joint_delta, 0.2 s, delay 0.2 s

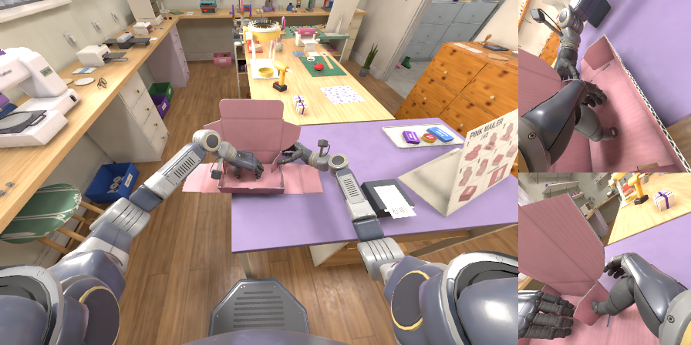R joints 37 36 -46 64 91 -48 4, 621 -102 849, 4 93 -36, 100 -4 0, 65, tips 14 7 124, 21 87 125, 4 87 125, -12 88 122, -27 85 110. L joints 26 55 -66 74 75 -71 -57, 533 31 818, 14 -1 -99, -3 100 -1, 60, tips 15 -9 125, 20 -85 126, 4 -83 125, -13 -85 122, -28 -87 109. Torso joints 520. Base. Head -2 51. Camera 105 -2 1375, 62 -2 -78, -3 -100 0

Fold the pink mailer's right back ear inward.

R461486515489525530488486t502512500i500496500m500497500r500493500l500497499 L498491496488497508488482t501488499i500507500m500502500r500500500l500500500 T499 B500500500
